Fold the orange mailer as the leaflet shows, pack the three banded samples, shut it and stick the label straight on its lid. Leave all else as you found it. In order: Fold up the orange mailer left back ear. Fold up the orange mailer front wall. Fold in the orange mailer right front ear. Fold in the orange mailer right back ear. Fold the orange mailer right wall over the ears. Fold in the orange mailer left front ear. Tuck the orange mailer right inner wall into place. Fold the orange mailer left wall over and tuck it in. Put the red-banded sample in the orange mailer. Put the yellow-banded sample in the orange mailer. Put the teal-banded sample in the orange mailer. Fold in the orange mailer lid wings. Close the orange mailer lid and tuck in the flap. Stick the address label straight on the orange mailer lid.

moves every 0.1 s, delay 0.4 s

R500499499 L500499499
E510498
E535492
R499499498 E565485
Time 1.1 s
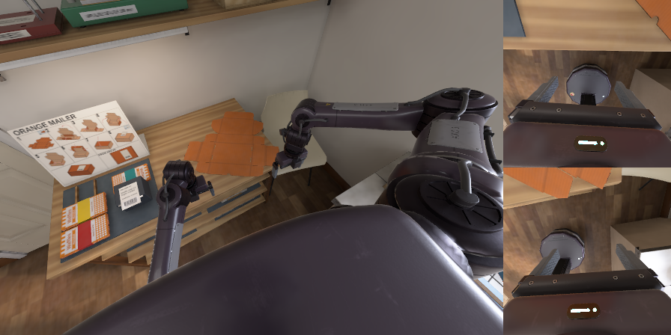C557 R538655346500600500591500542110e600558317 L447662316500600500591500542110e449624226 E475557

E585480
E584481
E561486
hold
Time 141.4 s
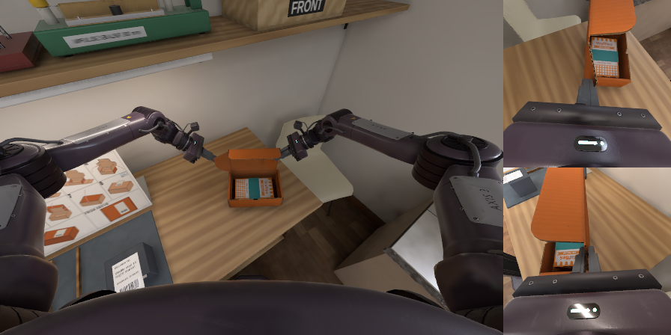C552 R525635371422562495494500600005e595561301 L466635366571571502503500400000e396561293 E500552

R498499496502500501500 L518495497
R499501490510500501500 L512499490
R499503484519500501500 L506504483
R499503481522500502500 L503507480
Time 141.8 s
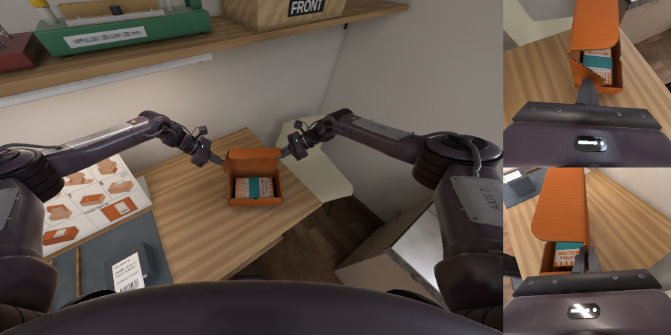C552 R525635372422562496495500600005e595561300 L475635363570571501502500400000e397562293 E500552

R499504481522499502500 L502509480
R499505482523499502500 L502512483
R500507483523500502500 L501515484
R500508484522500502500 L501516485
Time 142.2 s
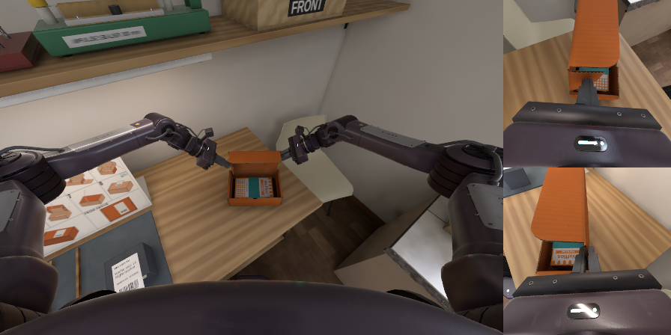C552 R525636367421561508495481598005e607564291 L478636358570571502503500400000e394564290 E500552

R500509485522500502513e510508483 L501517486
R500512484522500502500 L501518488
R500514484520500501522 L499516490500500500520
R500511488512500501500 L488501493
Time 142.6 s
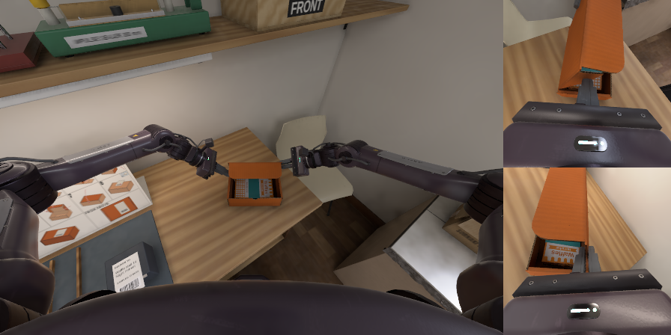C551 R525639361420553528496448585005e617568279 L478642351571571502503500400000e391567287 E500552

R500506493504499501500 L478484495501500500540
L483471497501500500540e489483494
R499502497 L494466497500500500540
R500502497 L502462498500500500540
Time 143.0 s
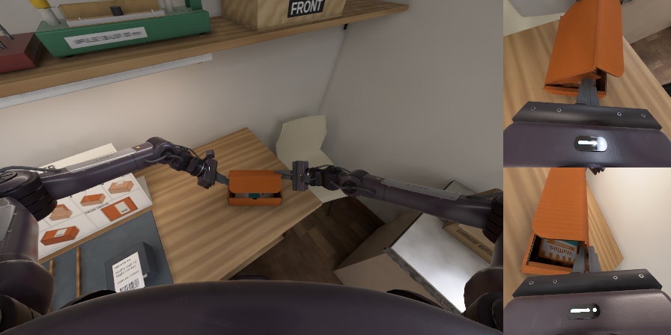C552 R526644355419541543497424565018e619572273 L478649347571571501502499400000e390569285 E500552

R500502498500500500513 L506465498499500501533
R500502498 L521481500499500504500
R500502498499500500529 L537498501500501507500
R500501499 L544505502500501509500
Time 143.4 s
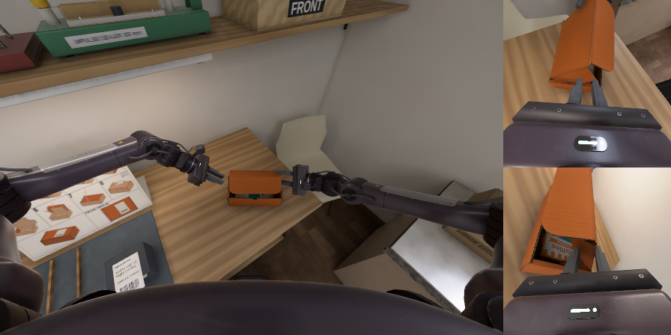C551 R526645354419539543497423564027e620572273 L472636346571571502503501400032e385562281 E500552

R501498501 L544505503500500510500
R501496501 L543505501500500510500e538496532
R501496501 L539506498500500509500e537495527
R500497500 L524513490501499506500
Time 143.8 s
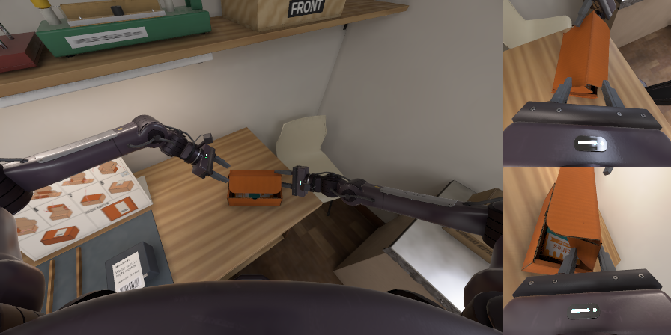C551 R526646354419540543497424564053e619572273 L484630346565576501502500400058e393561290 E500552

R501498499501500499503 L507521482
R506500496 L499515485500500500500
R515500493500500500500 L497506493
R529496490
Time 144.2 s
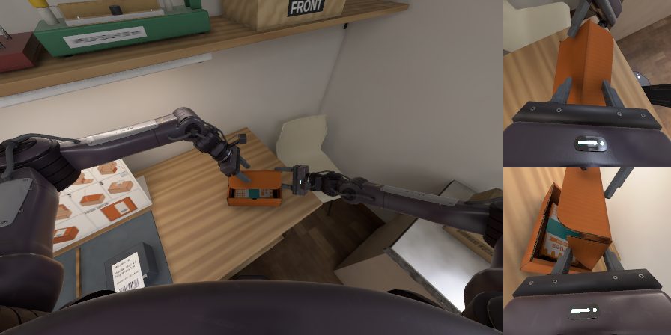C552 R526645354419540543497424565057e619572273 L501633346554584501502500400058e405561300 E500552

R536490486499501500460
R522489471496504496460
R504491456493506493460
R495491448491508491460
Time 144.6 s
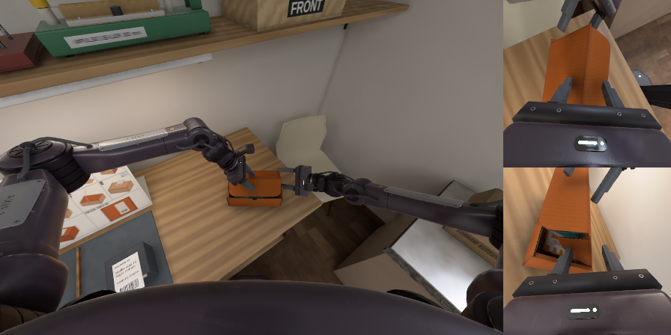C552 R531645352419540543496423564060e623570269 L502638342553585502503501400058e405563299 E500552

R492492449490508491500
R487493456492506492460
R480495466494505494463
R465497480496503497500
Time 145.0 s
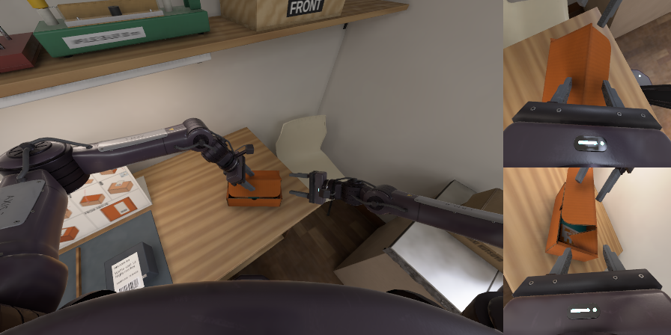C552 R539641338425549545496429570059e629561254 L502638342553585502503500400058e404563299 E500552

R452498493e489517537
R447499499e484520546
R450498499e481520543
R469498497e486512527
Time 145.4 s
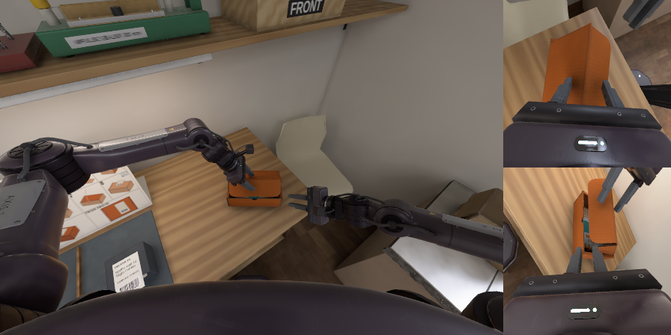C551 R532638321436561546496438578020e630560252 L502638343553585502503500400058e405563300 E500552

Re494503510
R500499498
R501499499500500500500
hold
